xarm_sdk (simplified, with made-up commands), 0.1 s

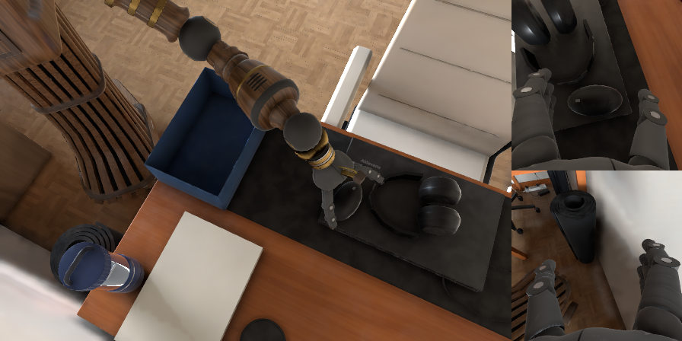R 256 -277 -2, 71 32 -62, 47 -88 9, 126, tips 0 -75 145, 23 74 147, 0 74 147, -23 74 147. L 668 690 101, 52 38 -76, 48 -87 -11, 126, tips 0 76 145, 23 -74 147, 0 -74 147, -23 -74 147. Camera 827 432 891, -36 8 -93, 34 94 -5
right.set_servo_cartesian([255.6, -277.2, -2.4, 171.7, -50.8, 34.6])
right.set_gripper_position(850)
right.move_thumb(0.0, -75.3, 145.1)
right.move_index(23.0, 73.6, 146.7)
right.move_middle(0.0, 73.6, 146.7)
right.move_ring(-23.0, 73.6, 146.7)
left.set_servo_cartesian([667.6, 690.4, 100.6, -171.6, -39.7, 23.3])
left.set_gripper_position(850)
left.move_thumb(0.0, 75.8, 144.9)
left.move_index(23.0, -74.1, 146.5)
left.move_middle(0.0, -74.1, 146.5)
left.move_ring(-23.0, -74.1, 146.5)

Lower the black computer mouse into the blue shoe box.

right.set_servo_cartesian([255.5, -277.5, -3.1, 171.7, -50.8, 34.6])
left.set_servo_cartesian([666.3, 691.4, 95.3, -171.6, -39.7, 23.0])
